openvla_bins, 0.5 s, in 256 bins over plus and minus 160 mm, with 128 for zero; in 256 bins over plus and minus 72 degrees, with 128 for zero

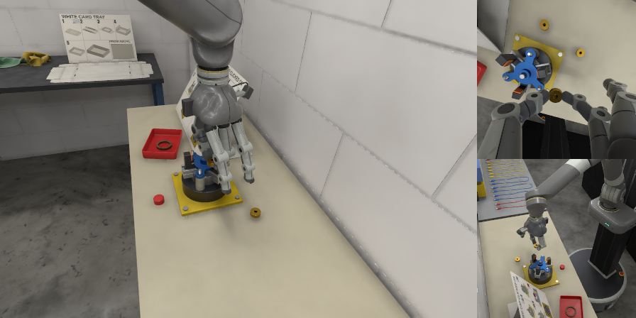R -58 -4 587, -5 81 58, 61 49 -63, 21, tips 0 -25 175, 30 94 176, 0 19 177, -30 94 176. Camera 523, 7 -80 -60

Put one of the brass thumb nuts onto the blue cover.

103 121 147 134 72 86 10 128 128 128 128 128 128 128 128 128 128 128 128
